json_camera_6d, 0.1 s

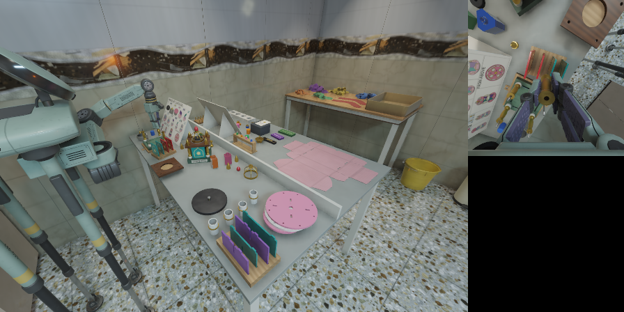R -493 -199 1254, 5 87 49, -42 46 -78, 18. Base. Camera 663, -4 -86 -51
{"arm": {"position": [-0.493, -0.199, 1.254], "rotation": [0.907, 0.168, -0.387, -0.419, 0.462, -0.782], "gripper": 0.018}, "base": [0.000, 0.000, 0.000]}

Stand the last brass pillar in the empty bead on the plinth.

{"arm": {"position": [-0.541, -0.205, 1.278], "rotation": [0.863, 0.223, -0.454, -0.504, 0.453, -0.736], "gripper": 0.010}, "base": [0.000, 0.000, 0.000]}
